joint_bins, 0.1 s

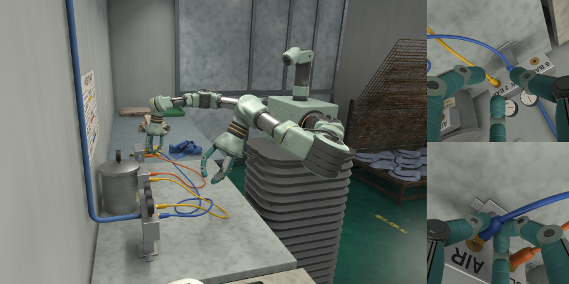R joints 95 46 -95 75 118 -96 -41, 614 -355 126, 17 0 -99, -16 99 -3, 7, tips 0 -17 146, 5 8 143, -5 7 142. L joints 95 57 -75 129 -145 120 114, 482 272 235, 48 6 -88, 4 100 9, 31, tips 0 23 147, 21 -12 147, -21 -12 147. Torso joints 322. Base. Camera 729 1091 608, -28 -92 -29, -96 28 3

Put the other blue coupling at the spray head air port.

128 128 128 128 128 128 128 62 128 128 128 128 128 128 128 128 128 128 128 128 128 128 128 128 57 128 128 128 128 128 128 128 128 128 128 128 128 128
